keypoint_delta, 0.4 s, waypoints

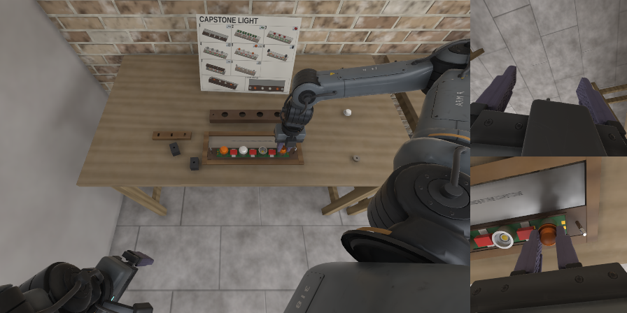R 184 673 382, 1 100 0, 100 -1 0, 24. L -216 491 -47, 0 100 0, 45 0 89, 94. Base. Head -52 63. Camera 1568, 0 89 45, 100 0 0

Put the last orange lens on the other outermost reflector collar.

R501506499486500502510500501 L501500500499500500497499501 E505499
